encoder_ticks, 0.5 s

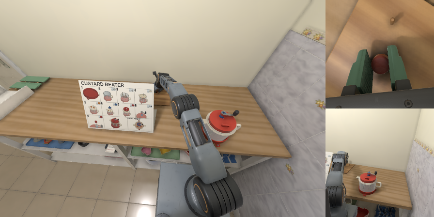R joints -21 64 45 15 43 151, 717 285 35, 38 33 -86, 66 -75 0, 24. Torso joints 463. Base. Camera 17 173 627, 65 5 -76, 8 -100 0
1811,2774,2562,2220,2541,3764,24,463,0,0,2048

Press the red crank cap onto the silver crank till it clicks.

1817,2712,2628,2213,2534,3778,0,463,0,0,2048
